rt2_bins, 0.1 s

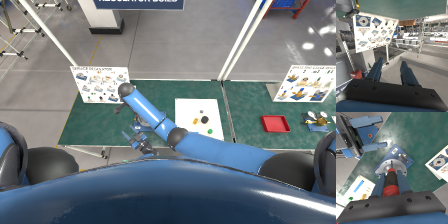R 440 198 239, 0 0 -100, 62 78 0, 30. L 347 258 176, 65 76 3, -75 63 22, 49. Base. Camera 93 2 942, 45 1 -89, 2 -100 0

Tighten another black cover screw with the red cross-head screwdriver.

0 128 128 128 128 128 170 253 128 128 128 128 128 128 123 128 128 128
